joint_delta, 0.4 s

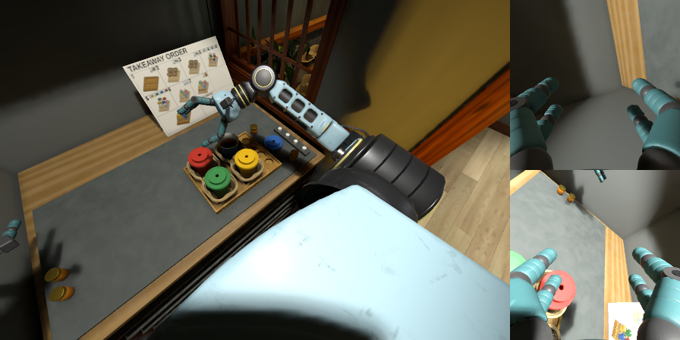R joints 8 49 2 110 105 -68 -10, 487 -202 1115, 35 86 -38, 74 0 67, 86, tips 18 -51 131, 19 51 131, -19 51 131, -19 -51 131. L joints 4 28 3 125 35 -53 -11, 574 246 1129, 91 -28 -30, -23 26 -94, 83, tips 19 50 131, 19 -49 131, -19 -50 131, -19 50 131. Torso joints 788. Base. Head -45 57. Camera 103 -50 1475, 38 -39 -84, -71 -71 0

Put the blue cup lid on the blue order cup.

R519664443441387400629501t500500500i500500500m500500500r500500500 L500500500500499499501500t500501500i500500500r500500500 B500500500 E501500
